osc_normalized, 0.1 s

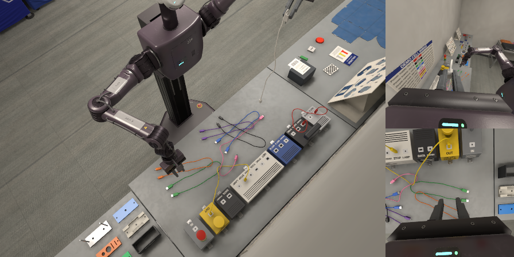R 516 -411 212, 25 0 -97, 0 -100 0, 30. L 539 189 756, 24 -88 -41, -97 -26 -1, 12. Base. Camera 946 -539 1438, -40 24 -88, 67 74 -10

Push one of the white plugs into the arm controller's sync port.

[0.000, 0.000, 0.000, 0.000, 0.000, 0.000, 0.46, 0.000, 0.000, 0.000, 0.000, 0.000, 0.000, 1.00, 0.000, 0.000, 0.000]
